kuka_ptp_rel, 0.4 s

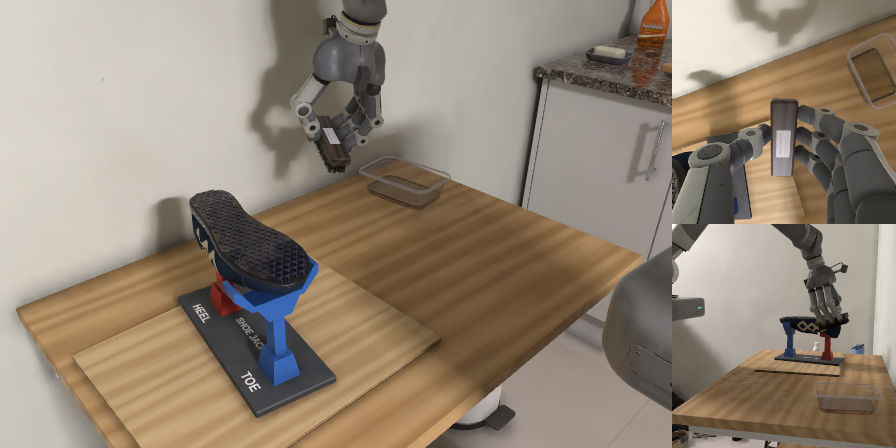R joints -23 32 -24 97 14 40 83, 720 55 235, 35 4 -94, -27 -95 -14, 28, tips 0 -27 175, 30 24 178, 0 24 178, -30 25 177. Torso joints 782. Base. Camera -43 613 588, 70 -52 -49, -60 -80 -1

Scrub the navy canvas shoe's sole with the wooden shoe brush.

PTP_REL {A1 -13.35, A2 1.11, A3 -6.79, A4 -4.62, A5 -7.12, A6 12.48, A7 18.37}
GRIP(13.0)
